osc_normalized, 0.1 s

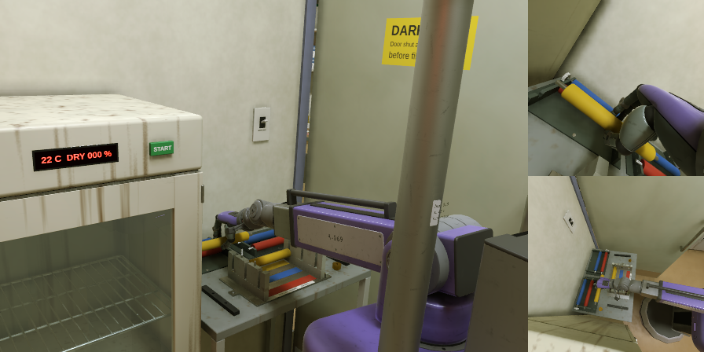R 757 83 92, 39 8 -92, 90 18 39, 22, tips 16 26 122, 23 63 123, 6 63 123, -8 29 68, -17 30 59. Base. Camera -418 602 652, 84 -47 -26, -48 -88 5

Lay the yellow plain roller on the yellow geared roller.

[-0.062, -0.116, 0.032, 0.000, 0.000, 0.000, 0.85, 0.000, 0.000, 0.000, 0.000, 0.000, 0.000, 0.000, 0.000, 0.000, 0.000, 0.000, 0.000, 0.000, 0.000, 0.000, 0.000, 0.000, 0.000]
